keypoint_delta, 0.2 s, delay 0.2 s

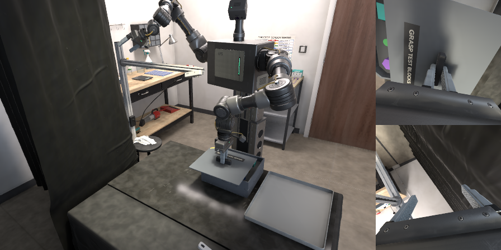R -381 158 1455, -86 50 7, -31 -41 -86, 110. L 151 652 954, -1 100 -1, -55 -1 -83, 16. Base. Camera 815, -2 43 90, 100 4 0

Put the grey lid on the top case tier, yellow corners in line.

R501500500 L557509567511500514494499488 B500500500
